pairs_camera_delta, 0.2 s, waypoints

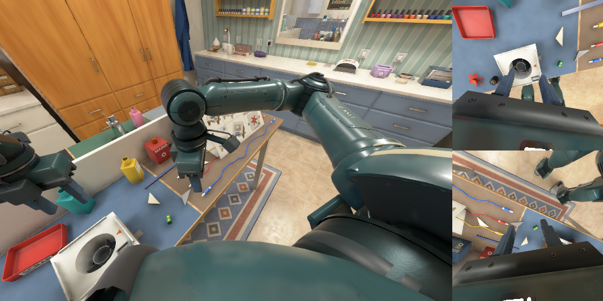R -71 71 393, 0 72 69, 2 69 -72, 52. L -360 119 342, 0 73 69, 90 -29 31, 50. Base. Camera 1406, 0 -72 -69

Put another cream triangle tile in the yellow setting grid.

R: position x=+0 y=+0 z=+0 rotation rx=+0.0 ry=+0.0 rz=+0.0 | L: position x=+0 y=+0 z=+0 rotation rx=+0.0 ry=+0.0 rz=+0.0 | base forward=+1 left=-27 turn_left=+5.2
